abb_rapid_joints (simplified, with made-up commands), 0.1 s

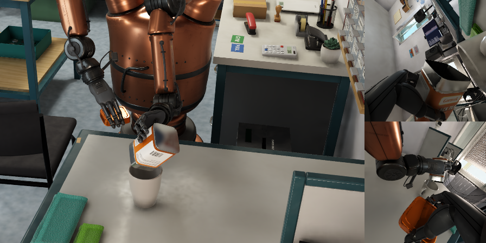R joints 5 58 1 99 -89 -15 61, 527 -47 158, -16 29 -94, 87 49 0, 77, tips 12 -7 104, 18 83 106, 4 82 105, -10 82 102. L joints -23 95 -40 74 19 -74 -49, 710 93 203, 88 45 -14, -46 76 -46, 70, tips 13 5 104, 17 -81 107, 3 -76 105, -11 -76 102. Torso joints 247. Camera 1882 276 985, -85 -8 -52, -13 99 5
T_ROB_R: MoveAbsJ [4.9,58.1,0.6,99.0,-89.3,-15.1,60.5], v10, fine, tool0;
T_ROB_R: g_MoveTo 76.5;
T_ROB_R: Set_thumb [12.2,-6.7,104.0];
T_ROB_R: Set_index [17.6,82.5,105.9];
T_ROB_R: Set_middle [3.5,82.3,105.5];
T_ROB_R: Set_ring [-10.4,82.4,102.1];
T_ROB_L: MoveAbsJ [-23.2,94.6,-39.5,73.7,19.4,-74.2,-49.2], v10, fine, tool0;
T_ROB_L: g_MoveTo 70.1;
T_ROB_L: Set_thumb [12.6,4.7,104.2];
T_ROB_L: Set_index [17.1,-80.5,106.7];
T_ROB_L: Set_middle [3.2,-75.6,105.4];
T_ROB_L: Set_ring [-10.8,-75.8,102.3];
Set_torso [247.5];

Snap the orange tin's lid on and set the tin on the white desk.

T_ROB_R: MoveAbsJ [4.9,58.1,0.6,99.1,-89.2,-15.1,60.4], v10, fine, tool0;
T_ROB_R: g_MoveTo 61.8;
T_ROB_R: Set_thumb [13.9,46.4,98.0];
T_ROB_R: Set_index [16.7,50.7,105.9];
T_ROB_R: Set_middle [4.2,62.4,104.2];
T_ROB_R: Set_ring [-9.7,71.6,102.8];
T_ROB_L: MoveAbsJ [-23.0,94.2,-39.3,74.0,19.1,-74.1,-48.4], v20, fine, tool0;
T_ROB_L: g_MoveTo 55.3;
T_ROB_L: Set_thumb [16.4,-51.3,94.3];
T_ROB_L: Set_index [16.5,-54.6,107.7];
T_ROB_L: Set_middle [3.5,-59.7,103.3];
T_ROB_L: Set_ring [-10.6,-73.7,102.3];
